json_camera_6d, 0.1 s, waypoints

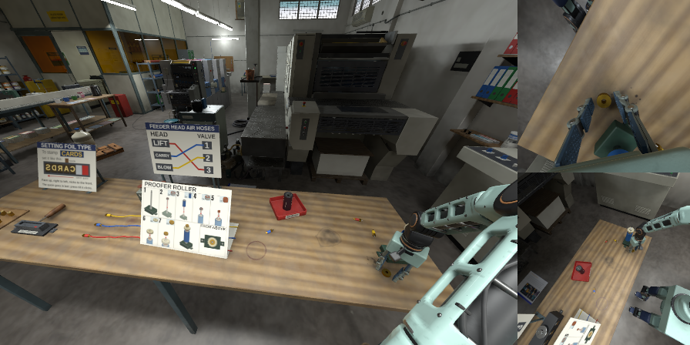R 512 389 683, 0 83 56, -68 -41 61, 47. Base. Camera 730, 0 -83 -56
{"arm": {"position": [0.512, 0.389, 0.683], "rotation": [-0.735, 0.380, -0.562, -0.679, -0.411, 0.609], "gripper": 0.047}, "base": [0.000, 0.000, 0.000]}

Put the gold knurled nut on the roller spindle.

{"arm": {"position": [0.512, 0.389, 0.682], "rotation": [-0.735, 0.385, -0.558, -0.678, -0.413, 0.608], "gripper": 0.000}, "base": [0.000, 0.000, 0.000]}
